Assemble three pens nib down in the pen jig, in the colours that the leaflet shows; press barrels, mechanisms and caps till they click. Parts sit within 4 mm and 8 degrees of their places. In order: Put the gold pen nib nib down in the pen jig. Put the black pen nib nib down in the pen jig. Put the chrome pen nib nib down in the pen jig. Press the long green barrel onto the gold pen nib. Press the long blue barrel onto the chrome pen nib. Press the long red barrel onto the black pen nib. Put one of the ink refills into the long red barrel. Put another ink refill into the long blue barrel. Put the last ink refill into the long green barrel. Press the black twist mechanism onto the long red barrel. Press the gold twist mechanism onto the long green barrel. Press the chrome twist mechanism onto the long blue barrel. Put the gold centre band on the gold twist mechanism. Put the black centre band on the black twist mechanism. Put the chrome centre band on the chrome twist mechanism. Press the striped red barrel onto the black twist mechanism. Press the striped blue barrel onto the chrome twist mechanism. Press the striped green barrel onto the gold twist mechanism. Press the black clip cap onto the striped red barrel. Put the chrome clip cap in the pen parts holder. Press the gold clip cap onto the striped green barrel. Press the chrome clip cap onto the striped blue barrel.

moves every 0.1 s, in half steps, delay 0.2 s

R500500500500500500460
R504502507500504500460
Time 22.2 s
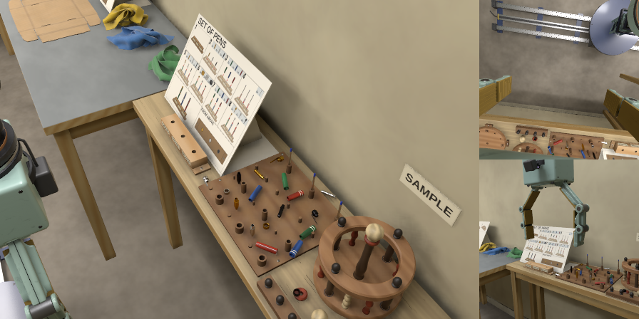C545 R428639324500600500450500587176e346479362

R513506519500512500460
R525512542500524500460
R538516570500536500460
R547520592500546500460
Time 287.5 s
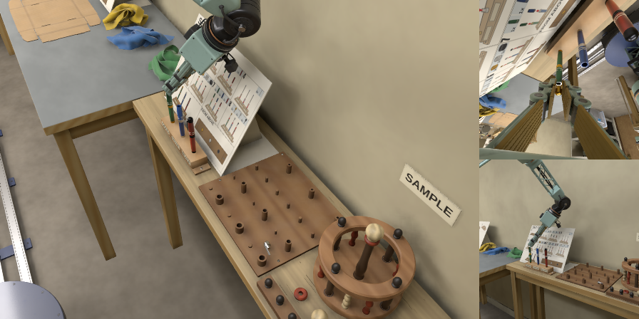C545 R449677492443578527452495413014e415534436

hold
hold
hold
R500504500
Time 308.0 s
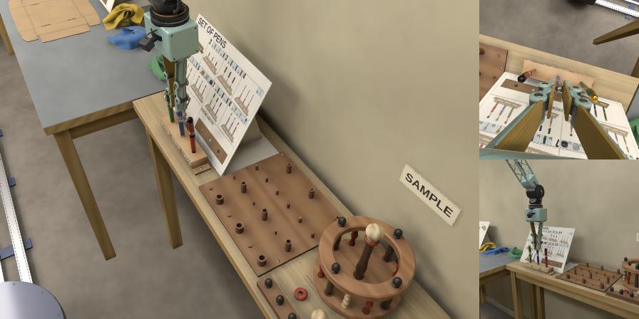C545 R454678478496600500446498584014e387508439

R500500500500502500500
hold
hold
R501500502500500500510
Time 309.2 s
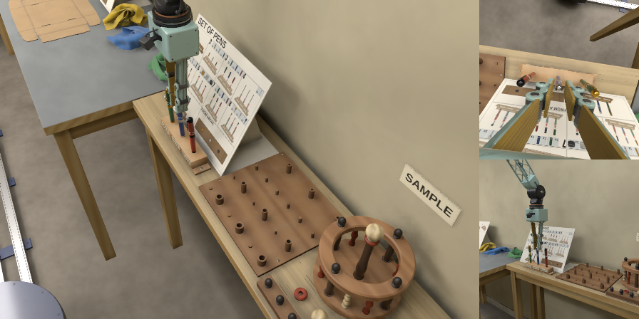C545 R454678479496600500449498586024e387508439

R500478500
R497450503
R492424509
R485398524
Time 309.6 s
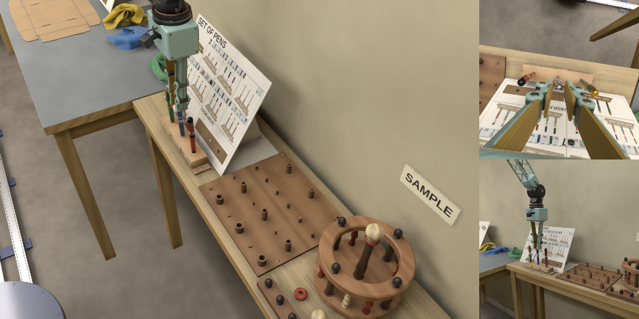C545 R454675479496600500449498586024e384506438

R477388539499500503540
R464398563499500503540
R454420578499500503540
R451454586499500503536
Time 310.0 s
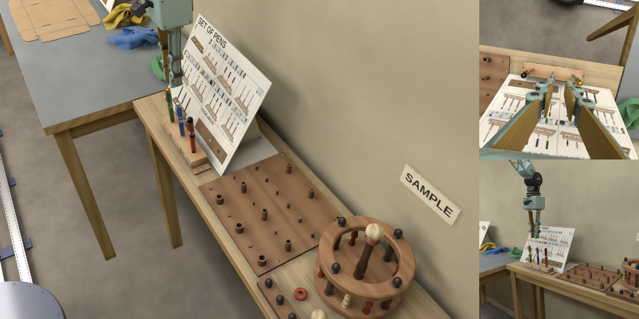C545 R450654485496600500449498586028e372497436

R454480578
R468494557
R480498536
R491498516
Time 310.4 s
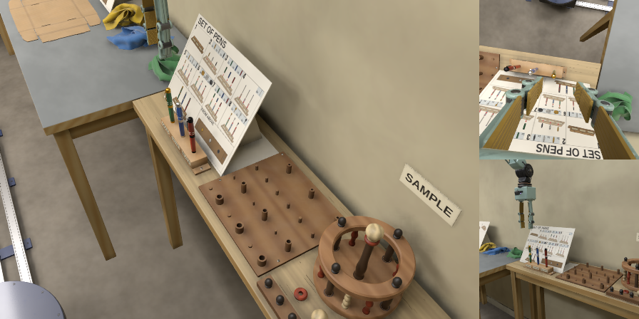C545 R441645502496600499449499586070e365496442

hold
hold
hold
hold
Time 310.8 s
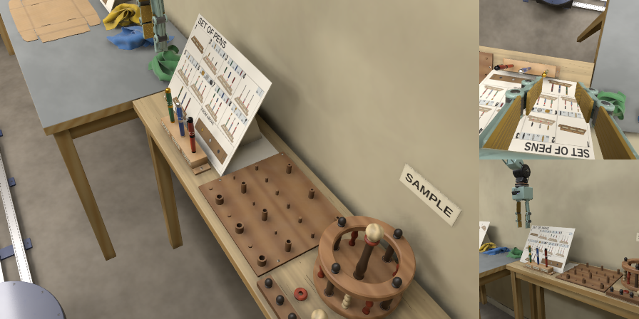C545 R439644505495600499449498586070e365496443

hold
hold
hold
hold
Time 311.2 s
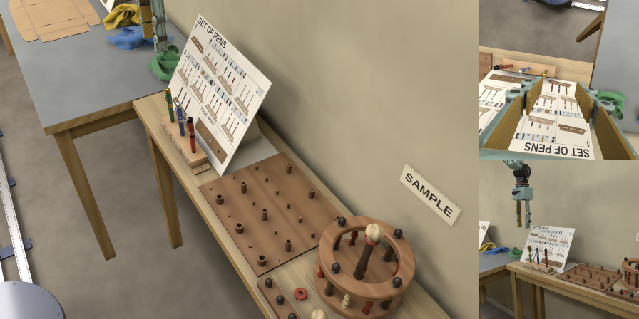C545 R439644505495600500449498586070e365496443

hold
hold
hold
hold
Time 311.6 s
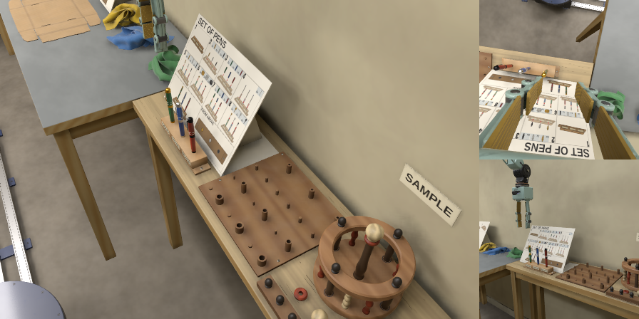C545 R439644505495600500449498586070e365496443

hold
hold
hold
hold
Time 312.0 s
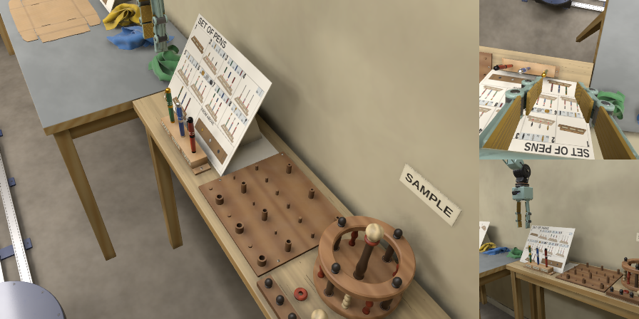C545 R439644505495600500449498586070e365496443

done
